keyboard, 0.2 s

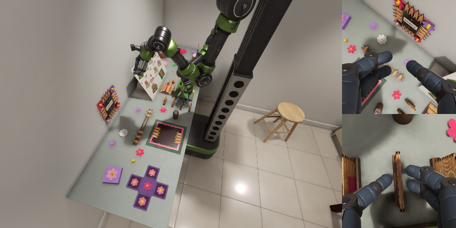R 134 895 809, -24 86 -45, -96 -13 26, 19, tips 0 -19 146, 12 18 146, -12 18 146. L -159 515 686, -50 85 -17, -33 0 95, 20, tips 0 19 145, 12 -18 147, -12 -18 147. Base. Camera 935, 4 79 61, 100 -5 0

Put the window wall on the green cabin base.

R> x10 thumb 0 5 0 index 0 -6 -1 middle 0 -6 -1
